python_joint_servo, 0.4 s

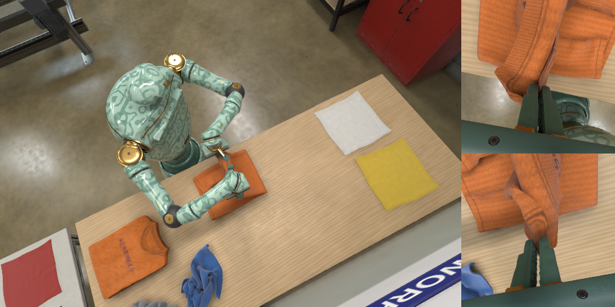R joints 83 37 -62 93 131 -140 -31, 529 -216 1007, 0 -1 -100, 70 71 0, 6. L joints 88 0 -75 98 132 -136 102, 381 -67 1008, 1 0 -100, -70 -71 -1, 4. Torso joints 308. Base. Camera 686 -433 2189, -20 31 -93, 94 33 -9
right.servo_j([1.446, 0.648, -1.083, 1.615, 2.290, -2.437, -0.545])
right.gripper.move(0.006)
left.servo_j([1.539, -0.008, -1.307, 1.716, 2.306, -2.366, 1.782])
left.gripper.move(0.004)
torso.move(0.308)
base.move(0.000, 0.000, 0.000)

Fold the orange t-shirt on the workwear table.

right.servo_j([1.462, 0.554, -1.082, 1.498, 2.248, -2.441, -0.574])
right.gripper.move(0.007)
left.servo_j([1.521, 0.047, -1.275, 1.706, 2.313, -2.405, 1.736])
left.gripper.move(0.001)
base.move(-0.018, -0.018, 0.000)
